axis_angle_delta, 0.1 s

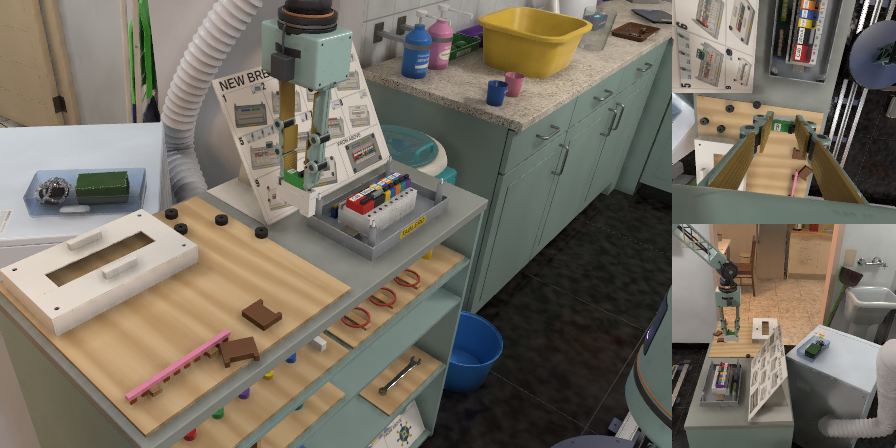R 704 377 1025, 1 2 -100, -100 0 -1, 43. Base. Camera 85 1038 1511, 52 -65 -55, -75 -65 6

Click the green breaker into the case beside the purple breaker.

position: -0.4 -5.8 0.0; rotation: -0.93 0.35 -0.05 1.1; gripper: 3.1
base: 0.0 0.0 0.0
